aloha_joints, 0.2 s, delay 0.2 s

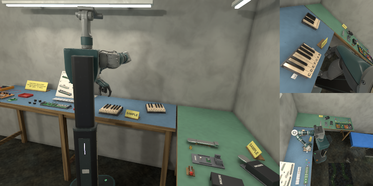R joints 91 20 -116 137 98 -97 -132, 235 -99 182, 1 -1 -100, -34 -94 0, 60, tips 15 10 124, 24 85 126, 6 84 125, -10 40 65, -21 40 59. Torso joints 834. Base. Camera -1089 -217 590, 95 -13 -28, -12 -99 5
[1.595, 0.343, -2.031, 2.394, 1.717, -1.701, -2.312, 0.62, 0.015, 0.010, 0.124, 0.024, 0.085, 0.126, 0.006, 0.084, 0.125, -0.010, 0.040, 0.065, -0.021, 0.040, 0.059, 0.834, 0.000, 0.000, 0.000]

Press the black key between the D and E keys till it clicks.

[1.587, 0.334, -2.043, 2.395, 1.709, -1.688, -2.304, 0.62, 0.015, 0.009, 0.125, 0.025, 0.084, 0.126, 0.006, 0.084, 0.125, -0.010, 0.040, 0.066, -0.021, 0.040, 0.059, 0.834, 0.000, 0.000, 0.000]
